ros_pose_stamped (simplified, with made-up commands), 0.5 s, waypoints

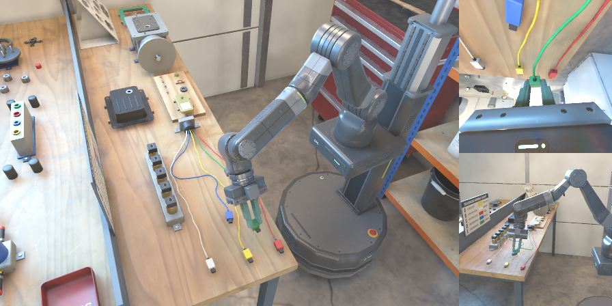R 661 229 78, 3 62 -78, -99 -8 -9, 19. Base. Camera 993 684 932, -33 -61 -72, -88 47 1
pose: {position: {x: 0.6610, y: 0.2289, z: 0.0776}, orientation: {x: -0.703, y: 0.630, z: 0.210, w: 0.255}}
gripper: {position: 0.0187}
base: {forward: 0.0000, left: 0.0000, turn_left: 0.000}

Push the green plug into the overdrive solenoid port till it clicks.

pose: {position: {x: 0.6813, y: 0.1557, z: 0.1388}, orientation: {x: -0.808, y: 0.543, z: 0.087, w: 0.212}}
gripper: {position: 0.0003}
base: {forward: 0.0000, left: -0.0001, turn_left: 0.000}
